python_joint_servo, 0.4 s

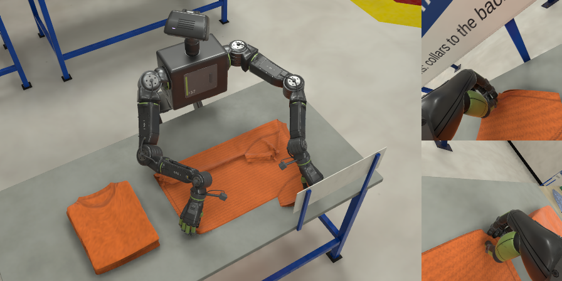R joints 53 24 -41 73 11 -96 74, 623 -285 14, 0 1 -100, 62 -79 0, 15, tips 16 37 121, 20 65 123, 4 69 124, -12 69 121, -28 71 109. L joints 88 25 -100 58 -119 55 -120, 702 207 47, 3 1 -100, -97 -23 -3, 0, tips 16 -43 122, 21 -56 125, 4 -54 124, -12 -52 122, -28 -53 109. Torso joints 352. Base. Camera 1519 -645 1721, -58 28 -77, 45 89 -1
right.servo_j([0.930, 0.424, -0.723, 1.281, 0.200, -1.680, 1.283])
right.gripper.move(0.015)
right.move_thumb(0.016, 0.037, 0.121)
right.move_index(0.020, 0.065, 0.123)
right.move_middle(0.004, 0.069, 0.124)
right.move_ring(-0.012, 0.069, 0.121)
right.move_little(-0.028, 0.071, 0.109)
left.servo_j([1.528, 0.438, -1.750, 1.014, -2.082, 0.958, -2.100])
left.gripper.move(0.000)
left.move_thumb(0.016, -0.043, 0.122)
left.move_index(0.021, -0.056, 0.125)
left.move_middle(0.004, -0.054, 0.124)
left.move_ring(-0.012, -0.052, 0.122)
left.move_little(-0.028, -0.053, 0.109)
torso.move(0.352)
base.move(0.000, 0.000, 0.000)

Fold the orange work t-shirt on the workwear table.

right.servo_j([0.925, 0.424, -0.725, 1.290, 0.197, -1.685, 1.288])
right.gripper.move(0.000)
right.move_thumb(0.017, 0.048, 0.117)
right.move_index(0.020, 0.055, 0.122)
right.move_middle(0.004, 0.061, 0.123)
right.move_ring(-0.012, 0.063, 0.121)
right.move_little(-0.027, 0.064, 0.109)
left.servo_j([1.529, 0.439, -1.750, 1.016, -2.083, 0.958, -2.099])
left.move_thumb(0.017, -0.049, 0.120)
left.move_index(0.021, -0.050, 0.123)
left.move_middle(0.004, -0.053, 0.123)
left.move_ring(-0.012, -0.051, 0.122)
